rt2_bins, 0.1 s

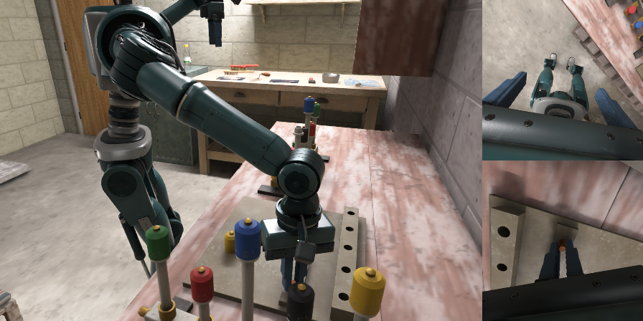R 286 -708 44, 0 0 -100, -100 7 0, 11. L 301 59 389, 0 0 -100, 0 -100 0, 110. Base. Camera 96 -1094 458, 23 89 -40, 97 -25 0

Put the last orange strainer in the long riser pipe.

0 132 133 138 128 128 128 235 128 128 128 128 128 128 0 128 128 128
